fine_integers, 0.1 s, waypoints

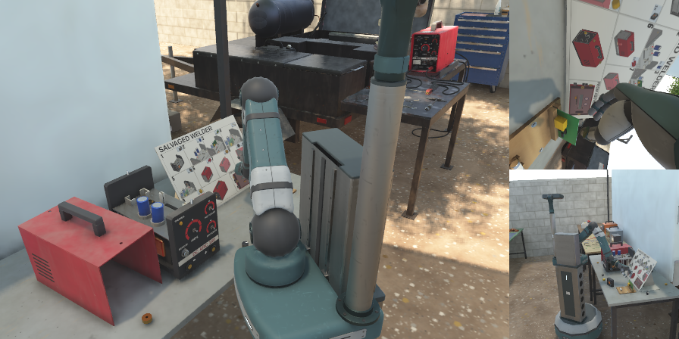R -76 -622 104, -67 -54 -51, 63 -78 -1, 26, tips 15 26 124, 21 67 125, 4 67 126. Base. Camera 304 680 816, -25 -85 -46, -96 29 -2
-7648,-62226,10376,23403,8374,-13333,2564,1477,2628,12446,2104,6685,12545,393,6698,12552,0,0,0

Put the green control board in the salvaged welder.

-8150,-62565,10195,23348,8011,-13289,2590,1500,2623,12467,2102,6706,12549,395,6717,12559,-10,0,-7
